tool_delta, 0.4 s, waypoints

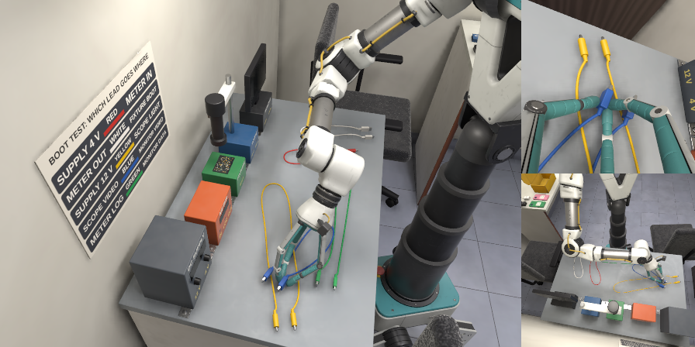R 51 821 467, -44 76 -48, -81 -10 58, 6, tips 0 -19 199, 5 1 201, -4 1 201. Base. Camera 1635, 0 71 70, 100 0 0

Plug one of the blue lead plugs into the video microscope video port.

R516507473500500500545t500532487i459479474m540479475 B500501500
